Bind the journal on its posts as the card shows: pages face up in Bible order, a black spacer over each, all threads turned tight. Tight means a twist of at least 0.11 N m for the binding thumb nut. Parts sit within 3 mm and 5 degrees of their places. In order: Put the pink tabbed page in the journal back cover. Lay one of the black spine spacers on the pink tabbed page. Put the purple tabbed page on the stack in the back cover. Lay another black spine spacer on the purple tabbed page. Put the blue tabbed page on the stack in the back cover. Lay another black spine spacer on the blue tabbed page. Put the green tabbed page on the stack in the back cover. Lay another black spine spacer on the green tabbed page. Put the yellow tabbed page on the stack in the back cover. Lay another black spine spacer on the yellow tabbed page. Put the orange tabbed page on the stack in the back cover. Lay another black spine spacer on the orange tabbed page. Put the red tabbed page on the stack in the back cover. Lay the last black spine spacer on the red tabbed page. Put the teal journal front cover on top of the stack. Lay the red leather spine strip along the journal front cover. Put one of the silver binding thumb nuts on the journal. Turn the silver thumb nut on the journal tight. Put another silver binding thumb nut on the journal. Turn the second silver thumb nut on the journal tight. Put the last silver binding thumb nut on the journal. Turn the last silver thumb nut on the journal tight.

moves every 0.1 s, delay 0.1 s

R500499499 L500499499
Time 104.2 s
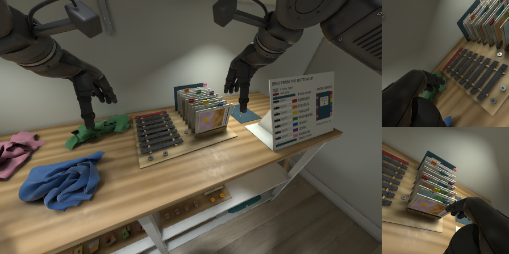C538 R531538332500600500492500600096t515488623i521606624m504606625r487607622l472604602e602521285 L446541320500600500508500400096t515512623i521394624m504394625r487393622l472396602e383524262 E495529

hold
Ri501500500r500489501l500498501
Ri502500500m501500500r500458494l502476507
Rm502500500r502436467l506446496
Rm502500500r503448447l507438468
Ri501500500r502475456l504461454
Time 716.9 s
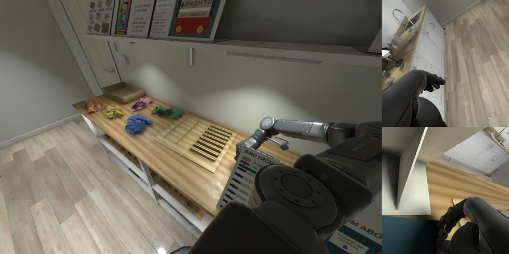C538 R568639352501600499403500477012t514533624i524559626m507561626r491540560l479539555e614553299 L381570216500600500596500471096t515512623i521394624m504394625r487393622l472396602e397554137 E457539

R500499499500516500500t500499500i499500500m500500499r500500501l500500501
R500500500500498500500i500501500m500501500
R500500501500481500500t501498500i500502500m500501500
R499500501500467500500t501498500i500502500m500502500r500500501
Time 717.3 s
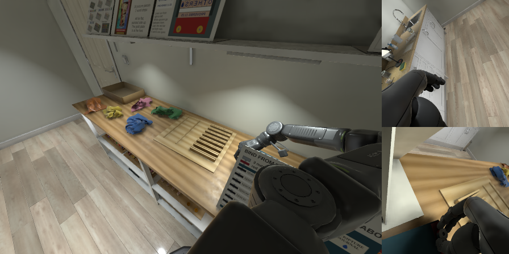C538 R568639352500600500400500499015t514532624i524561626m507563626r491539560l479539555e615553295 L381569216500600500596500471096t515512623i521394624m504394625r487393622l472396602e396554138 E457539

R499500501500459500500t500497500i500503500m500503500
R499500501500456500500t500496500i500506500m500504499r500500502l500500502
R498499502500455500500r500501503l500500503
R498499501500455499500i499503499m500501499r499501504
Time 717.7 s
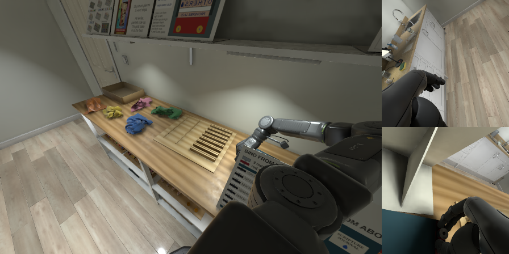C538 R568639352500600500412500452021t514529624i524564626m507566626r491539561l479539555e611555305 L381569216500600500596500471096t515512623i521394624m504394625r487393622l472396602e396554138 E457539

R498499501500455499500
R498499501499454499500l500500502
R498499501499454500500r500500501
R498500500500457500500t501505500i500495500m500496500
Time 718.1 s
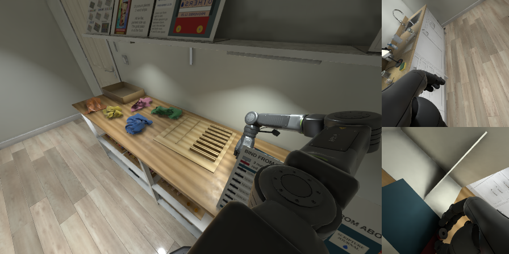C538 R568639352500600500458500409025t514527624i523567625m507567625r490540565l479539558e605556317 L381569216500600500596500471096t515512623i521394624m504394625r487393622l472396602e396554137 E457539

R498499500500462499500i500491500
R498499500500474499500i500496500m500496500
Rt500504500i500496500m500496500
R499500501500505500500t500499500i500501500m500496500
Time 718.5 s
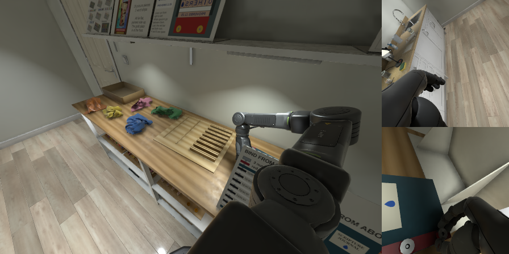C538 R568639352500600500508500400017t515531624i524562625m507563625r490540566l478539559e601556322 L381569216500600500596500471096t515512623i521394624m504394625r487393622l472396602e397554137 E457539

R499500501500520500500t499500500i500499500m499500500
R500500500500535500500t500505498i499497499m500499499l501500499
R500499500500548500500t501510497i499495498m500497498r500500497l501500497e516499480
R500499500500556500500t502511497i499494498m500496498
